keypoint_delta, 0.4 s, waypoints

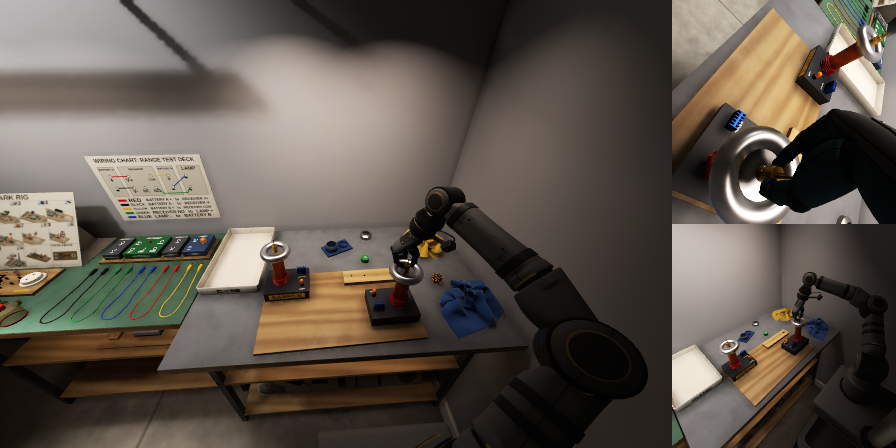R 199 449 455, 32 95 6, -94 30 17, 5, tips 13 27 104, 14 52 105, 5 37 58. Base. Head -3 34. Camera 1512, 0 56 83, 100 0 0

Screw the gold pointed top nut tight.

R522499541440502408474499436t502516495i502484494m500500497 B500500500 E499500
